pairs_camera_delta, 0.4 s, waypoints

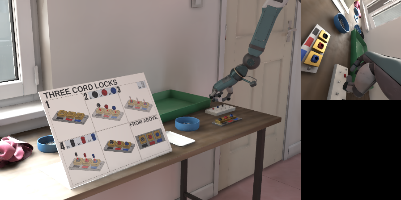R 316 7 1868, -6 79 62, -99 5 -16, 7, tips 18 31 106, 18 63 108, 6 43 75. Base. Camera 563, 0 -96 -27

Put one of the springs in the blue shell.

position x=-27 y=+21 z=+29 rotation rx=+0.0 ry=+1.2 rz=+0.2 grip=+1 thumb thumb_x=+0 thumb_y=-1 thumb_z=+0 index index_x=+0 index_y=+0 index_z=+0 middle middle_x=+0 middle_y=+0 middle_z=+0 | base forward=+0 left=+0 turn_left=+0.0
